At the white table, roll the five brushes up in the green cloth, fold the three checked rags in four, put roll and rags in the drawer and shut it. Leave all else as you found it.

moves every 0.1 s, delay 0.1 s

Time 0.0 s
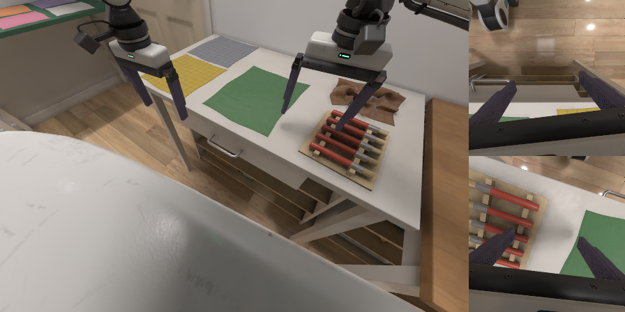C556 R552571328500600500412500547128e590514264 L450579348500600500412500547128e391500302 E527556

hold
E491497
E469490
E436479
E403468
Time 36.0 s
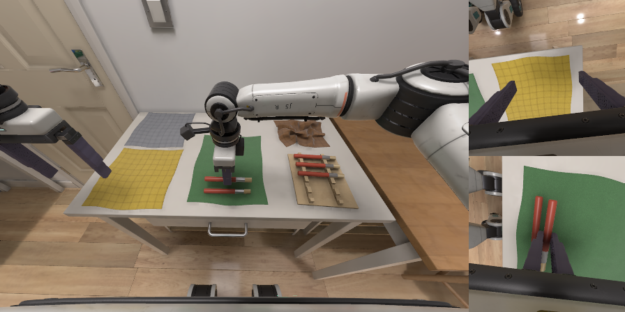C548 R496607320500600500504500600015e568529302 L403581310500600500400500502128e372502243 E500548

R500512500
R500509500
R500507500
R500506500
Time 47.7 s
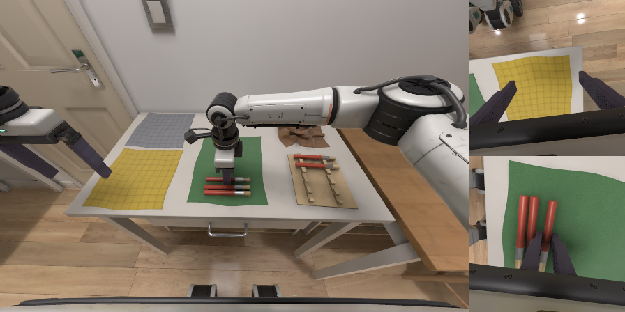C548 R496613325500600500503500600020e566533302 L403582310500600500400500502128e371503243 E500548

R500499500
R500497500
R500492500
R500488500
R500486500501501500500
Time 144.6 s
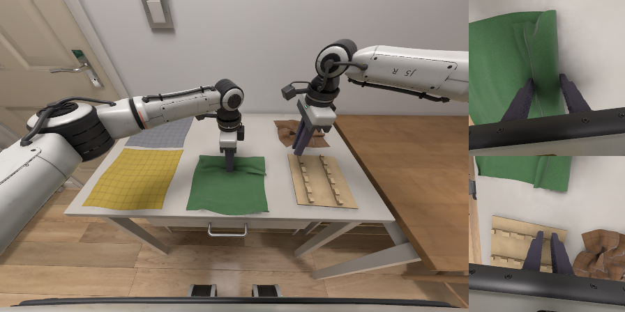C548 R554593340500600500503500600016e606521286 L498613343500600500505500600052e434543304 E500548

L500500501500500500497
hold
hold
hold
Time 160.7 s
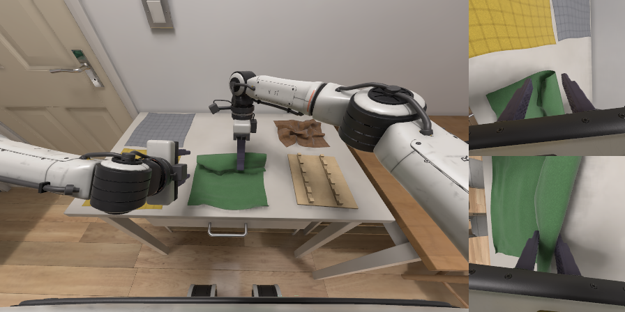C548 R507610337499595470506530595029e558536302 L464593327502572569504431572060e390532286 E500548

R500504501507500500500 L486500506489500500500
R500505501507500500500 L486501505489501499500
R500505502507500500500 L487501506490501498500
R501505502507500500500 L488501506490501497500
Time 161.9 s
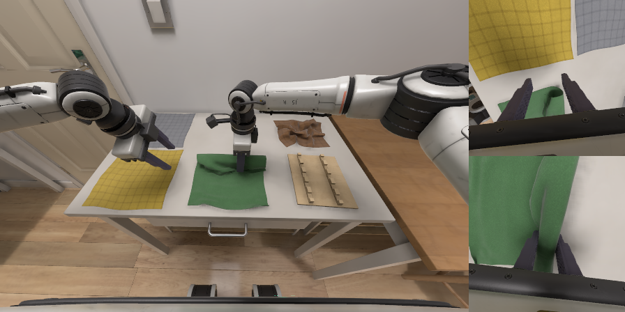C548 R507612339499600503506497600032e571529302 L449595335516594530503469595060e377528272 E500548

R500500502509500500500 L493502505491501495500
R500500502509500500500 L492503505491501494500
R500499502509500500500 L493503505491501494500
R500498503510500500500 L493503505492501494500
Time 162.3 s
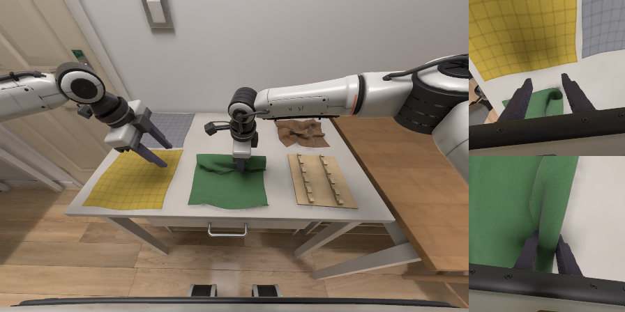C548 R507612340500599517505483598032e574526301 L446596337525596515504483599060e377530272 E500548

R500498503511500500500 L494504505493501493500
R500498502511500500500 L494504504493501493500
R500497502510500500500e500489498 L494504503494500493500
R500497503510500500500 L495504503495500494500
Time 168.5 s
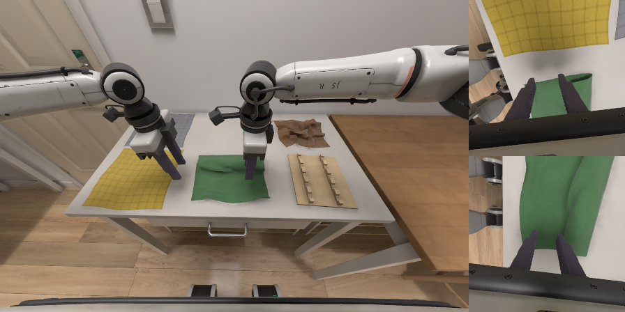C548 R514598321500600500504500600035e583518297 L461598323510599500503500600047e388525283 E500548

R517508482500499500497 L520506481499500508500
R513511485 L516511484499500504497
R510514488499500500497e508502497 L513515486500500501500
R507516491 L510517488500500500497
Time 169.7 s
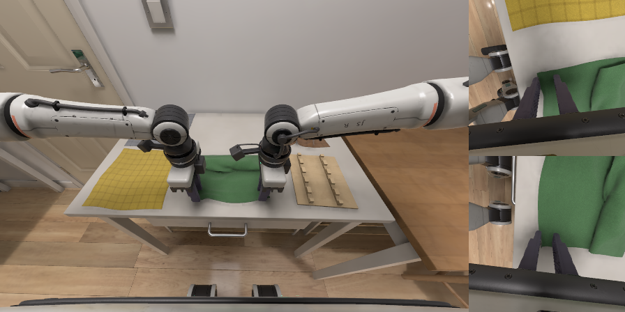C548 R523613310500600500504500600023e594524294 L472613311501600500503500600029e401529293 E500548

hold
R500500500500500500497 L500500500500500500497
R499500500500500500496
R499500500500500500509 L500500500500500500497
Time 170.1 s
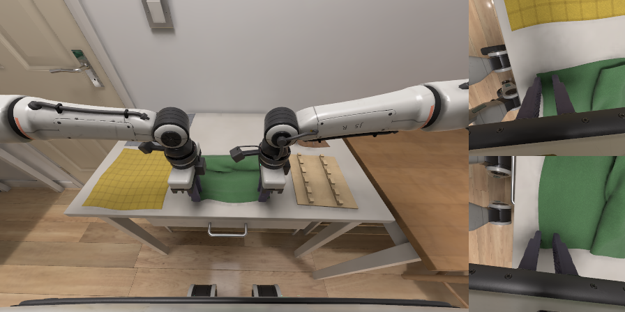C548 R523613310500600500504500600020e594524294 L472614311500600500503500600023e401529294 E500548

hold
hold
hold
hold
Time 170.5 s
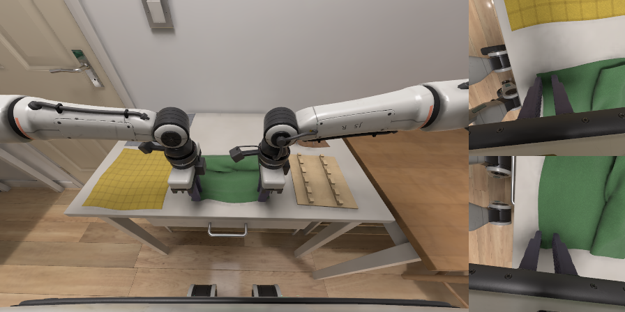C548 R523613310499600500504500600022e594524294 L472614311500600500503500600020e401529294 E500548

hold
L500501500500500500503
R500502500
R500503500 L500502500
R500504500 L500502500
L500502500
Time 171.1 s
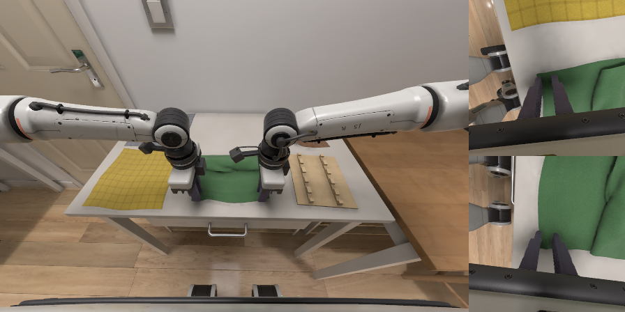C548 R523614310499600500504500600022e594525294 L472614311500600500503500600022e401529294 E500548

L500503500
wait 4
R500503500499500500492 L500502500500500500492
hold
hold
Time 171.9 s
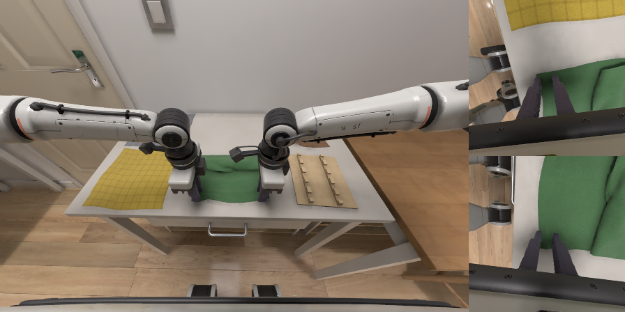C548 R523614311500600500504500600022e594525295 L472614311500600500503500600023e401529294 E500548

L500503500
R501503500500500500494
L500502500499500500494
R501503499500500500497
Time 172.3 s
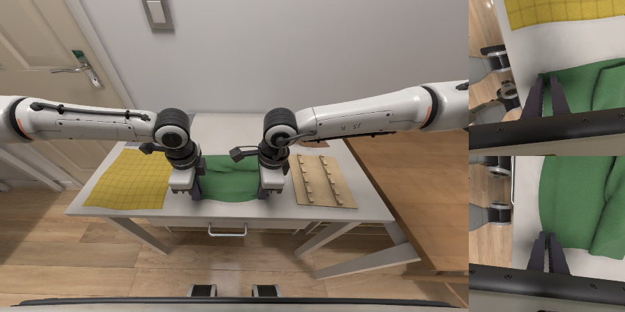C548 R523614311499600500504500600008e594525295 L472614311500600500503500600008e401529294 E500548

L499503500500500500497
hold
L499502500500500500497
R501504500499500499497
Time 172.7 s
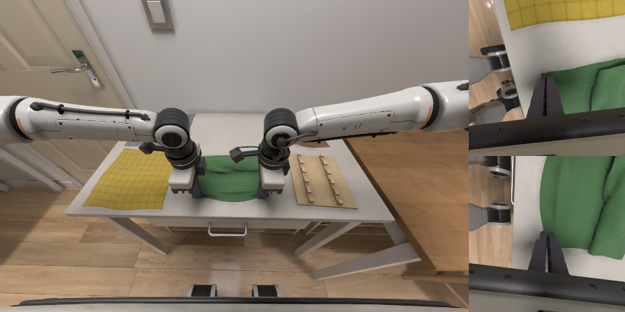C548 R523614311499600501504500600005e594525295 L472614311500600500503500600002e401530294 E500548

hold
L500503500
R501503500
hold
hold
L499502500
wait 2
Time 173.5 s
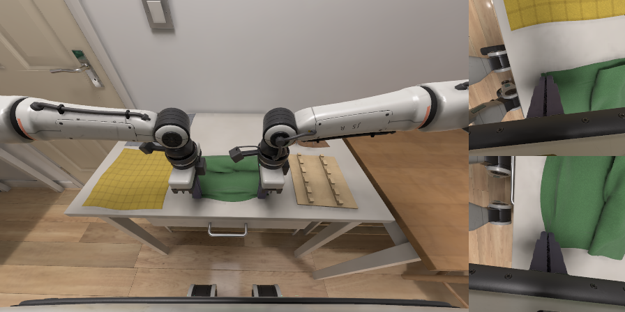C548 R523614311500600500504500600002e593525295 L472614312500600500503500600002e401530294 E500548

hold
L500503500
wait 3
L500502500
R500502500 L500501500
R500499501 L500498501
R500495502 L500494502
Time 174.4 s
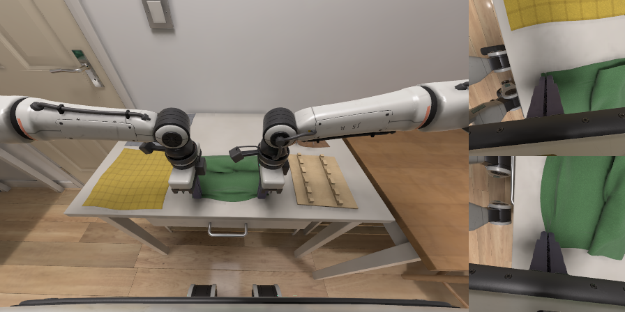C548 R523614311500600500504500600002e593525295 L472614311500600500503500600002e401530294 E500548

R500490503 L500490504
R500488504 L501488505
R500489506 L501488506
R500490508500499500500 L500489507
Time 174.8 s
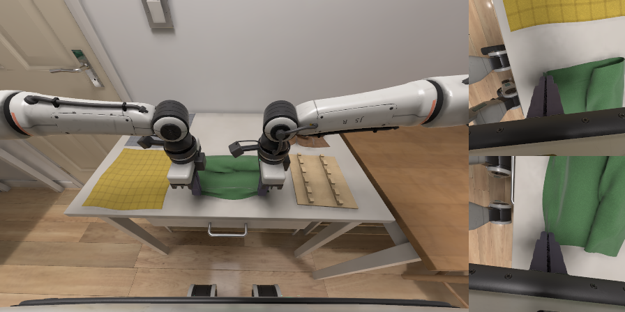C548 R523610312500600500504500600002e593523294 L473610313500600500503500600002e401528294 E500548

R500490508 L500490508
R500490509 L500491509
R500490509 L500490509
R500490508 L500490509
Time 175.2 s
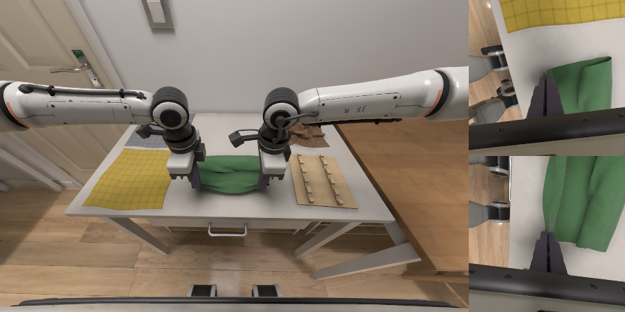C548 R523606315500600500503500600002e593521294 L473606316500600500503500600002e402526294 E500548

R500490508 L500490509
R500490509 L500490508
R500491509 L500490508
R501491509 L500491509
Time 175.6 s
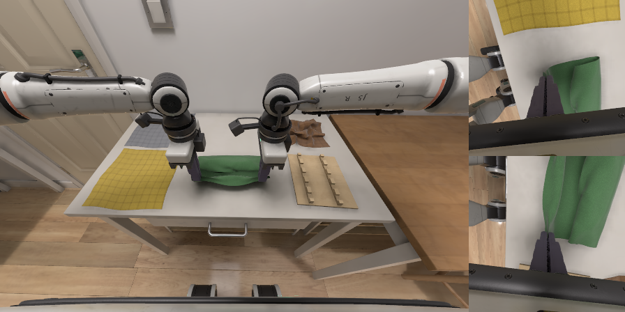C548 R523601320500600500503500600002e592519294 L473600321500600500503500600002e403524294 E500548

R501491510 L501492510499500500500
R500492510 L501492511
R500493511499500500500 L500493511499500500500
R500494511498500500500 L500494511499500500500
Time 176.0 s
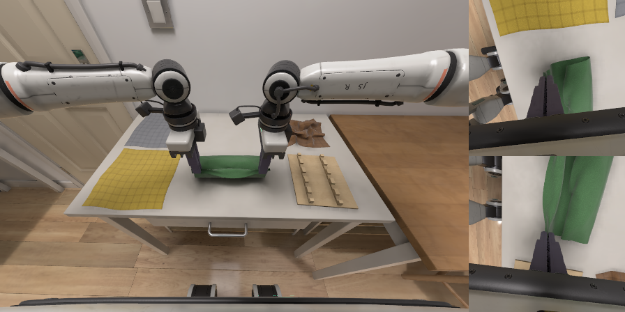C548 R524597323500600500503500600002e592519294 L473597324500600499503501600002e404523295 E500548

R500495511 L500494511499500500500
R500495511499500500500 L500494512498500500500e508495503
R500494512499500500500 L500494512
R500494512499500500500 L500495511499500500500
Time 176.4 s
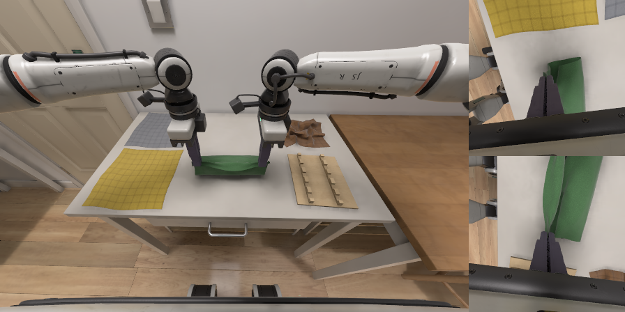C548 R524594328500600497503503600002e590519295 L473594330500600496503504600002e407522296 E500548

R500495511498500500500 L500496511499500500500
R501497511498500500500 L501497511498500500500
R501500512498500500500 L501500512498500500500
R500502512498500500500 L500502512498500501500
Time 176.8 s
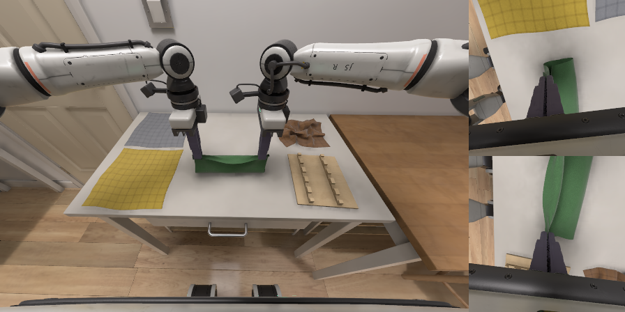C548 R524592334500600494503506600002e586519297 L473592335500600494503506600002e411522298 E500548

R500503512498500500500 L500503512498500501500
R500504512498500500500 L500504512498500500500
R500504513498500500500 L500504512498500500500
R500504513498500500500 L500504512498500500500
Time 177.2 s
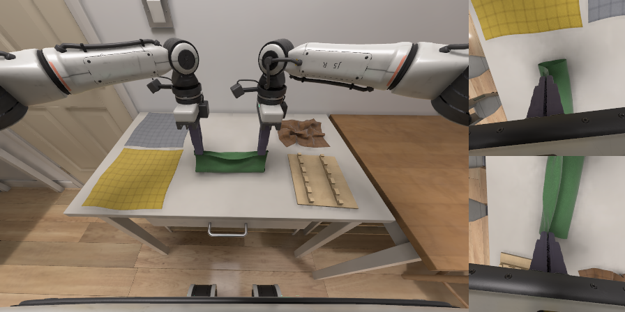C548 R524593339499600491503509600002e583521298 L473593340500600491503509599002e415523299 E500548

R500505511498500500500 L500505512498500500500
R500507510498500500500 L501506511497500500500
R501508510498500500500 L501507510497500500500
R501509509497500500500 L500509509498500500500
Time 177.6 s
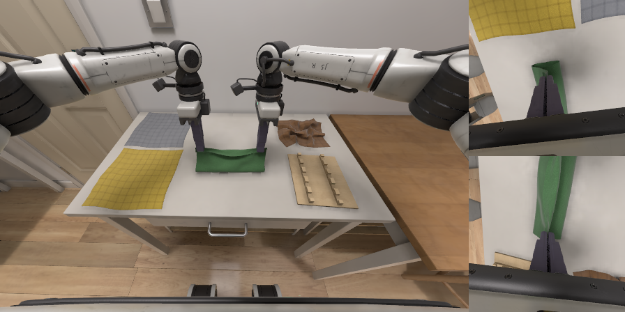C548 R524596344499599487503513599002e578524300 L474595345500599486503514599002e420526301 E500548

R500509509497500500500 L500510509498500500500
R500509509498500500500 L500509508497500500500
R500510507497500499500 L500510507497500500500
R500511506497500499500 L500511506497500501500
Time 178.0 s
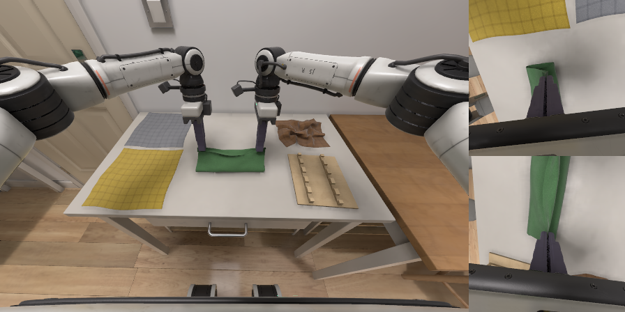C548 R524600348499598483503517598002e572527301 L474599349500598482503518598002e426529303 E500548

R500512505498500500500 L500512504497500501500
R501512503498500500500 L500512503498500500500
R500510501498500500500 L500510502498500500500
R499509499498500500500 L500509500498500500500
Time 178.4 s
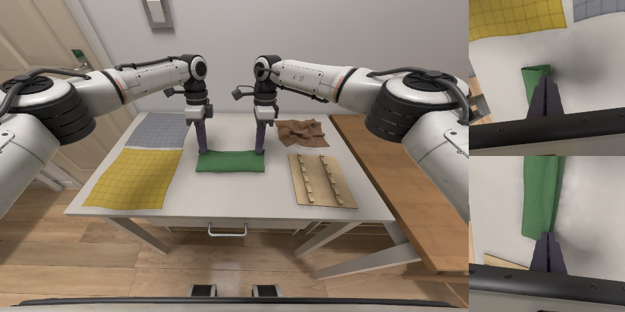C548 R524605350499598478503522598002e566532302 L474604351499597478503522597002e432533304 E500548

R500506500 L500506499
R500503500499500500500
hold
L500500500499500500500
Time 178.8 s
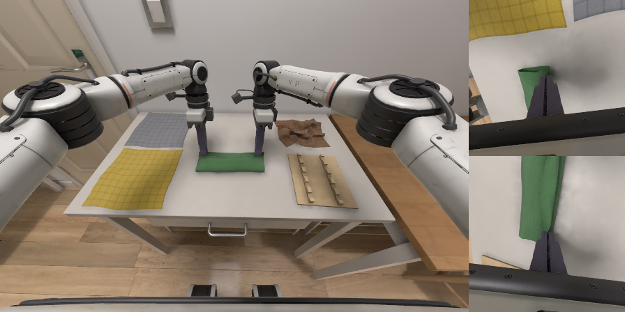C548 R524607350499597476503524597002e564534302 L474607351499597476503524597002e433535304 E500548

hold
hold
L500500500
hold
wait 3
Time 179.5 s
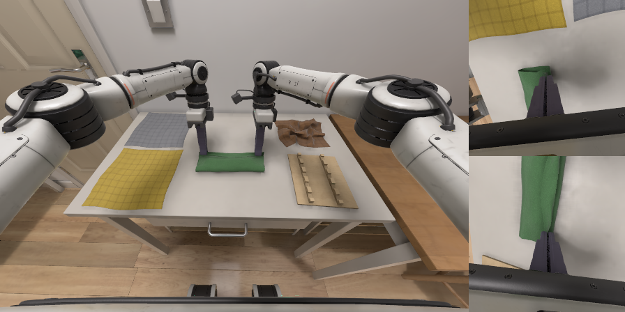C548 R524607350499597476503524597002e564534302 L474607351499597475503525597002e434535304 E500548

hold
R501500500500500500520 L500500500500500500520
hold
R500500500
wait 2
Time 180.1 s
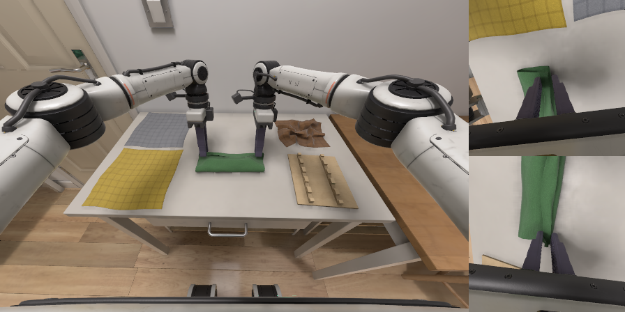C548 R524607350499597476503524597022e564534302 L474607351499597475503525597022e434535304 E500548

hold
hold
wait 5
R500499500
R500498501 L500499501501500500500
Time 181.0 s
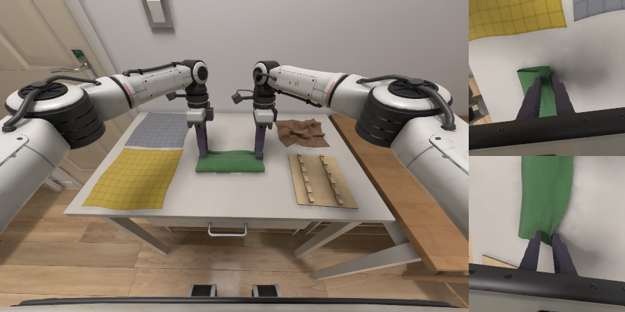C548 R524607350499597476503524597022e564534302 L474607351499597475503525597022e434535304 E500548

R500497501501500500500 L500498502502500500500
R499497502502500500500 L500497504502500500500
R500498504502500500500 L501498506502500500500
R500500506502500500500 L501501507502500500500
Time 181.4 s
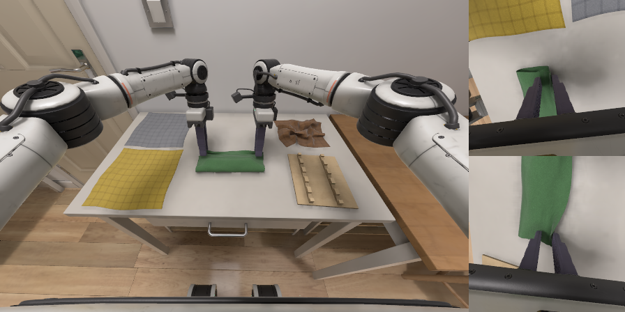C548 R524606351499598478503522597022e565533302 L474606352499597478503522597022e434534304 E500548

R500502507502500500500 L500503507502500500500
R500503508502500500500 L500503508502500500500
R500504508502500500500 L500503508503500500500
R500504508502500500500 L500503507
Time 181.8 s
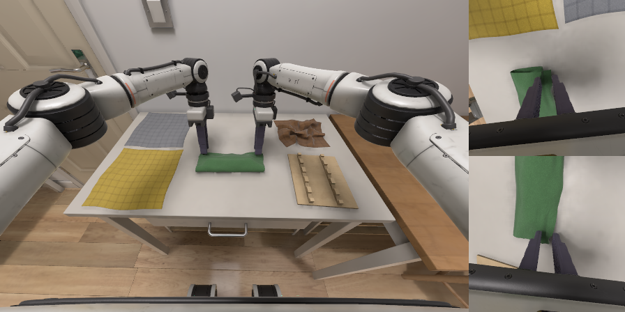C548 R524607353499598480503520598022e563533302 L474607355499598480503520598022e436535304 E500548

R500503507503500500500 L500503507502500500500e502498501
R500499506503500500500 L500500507503500500500e501496500
R501496505503500500500 L500496505503500500500e498494500
R500492504503500500500 L500491503503500500500e492493498
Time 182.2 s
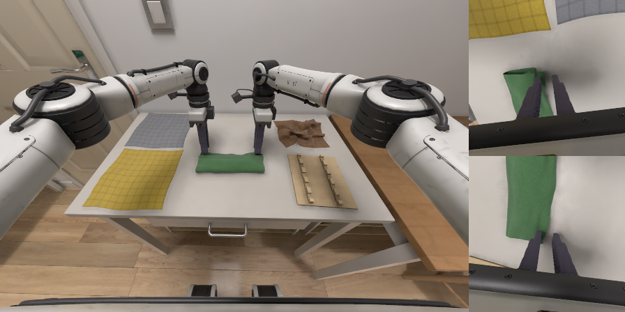C548 R524608356500599484503516599022e562534302 L474608358499599484503516599022e436534304 E500548

R500488502503500500500 L500487502503500500500
R500488501502500500500 L500488501503500500500
R500490501502500500500 L500491501
R500494500 L500494501501500500500
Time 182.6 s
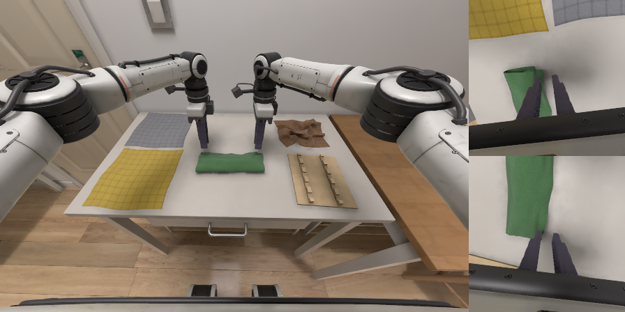C548 R524603358500599488503512599022e565530302 L474603359499599489503511599022e433531304 E500548

R500497500
R500499500
hold
hold
